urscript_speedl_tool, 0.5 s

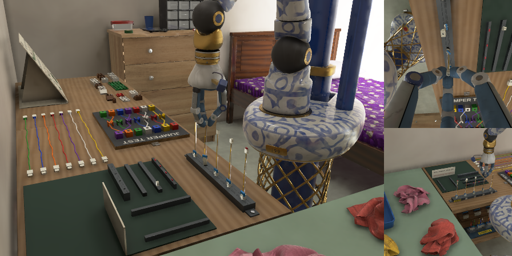R 37 293 823, 0 100 3, -98 -1 18, 1, tips 0 -10 146, 8 5 146, -5 3 145. Camera 430, 0 36 93, 100 -1 0

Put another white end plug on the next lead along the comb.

speedl(in_tool([-0.002, -0.002, -0.002, 0.02, 0.05, 0.53]), a=5)
rq_move(255)
set_thumb([0.000, 0.000, 0.000])
set_index([0.000, 0.000, 0.000])
set_middle([0.000, 0.000, 0.000])
